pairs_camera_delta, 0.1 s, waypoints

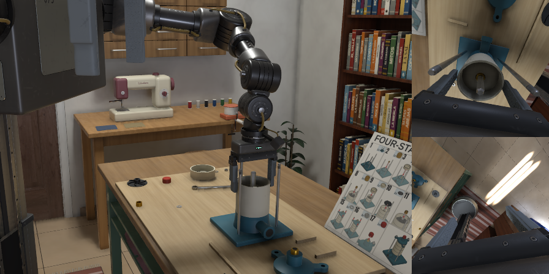R -94 -83 472, 0 97 26, -22 25 -94, 110. L 124 125 1213, 0 97 26, -91 10 -39, 99. Base. Camera 579, 0 -97 -26

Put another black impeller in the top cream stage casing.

R: position x=+0 y=+0 z=+0 | L: position x=+0 y=-26 z=-7 rotation rx=-0.1 ry=+0.0 rz=-0.2 | base forward=+1 left=+0 turn_left=-0.1
